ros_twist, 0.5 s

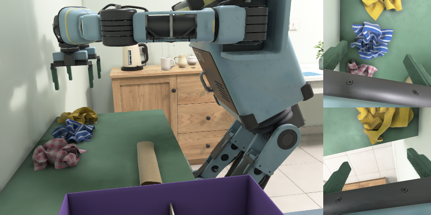R 569 -225 958, 0 0 -100, 100 2 0, 110. L 578 -30 959, 0 0 -100, -100 -3 0, 110. Base. Camera 369 987 1153, -10 -95 -28, -99 11 -4

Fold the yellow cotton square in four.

right_twist: {linear: {x: -0.008, y: -0.005, z: -0.077}, angular: {x: 0.00, y: 0.00, z: 0.66}}
right_gripper: {position: 0.090}
left_twist: {linear: {x: -0.084, y: -0.036, z: -0.095}, angular: {x: 0.00, y: 0.00, z: 0.64}}
left_gripper: {position: 0.110}
cmd_vel: {linear: {x: 0.000, y: 0.000}, angular: {z: 0.000}}
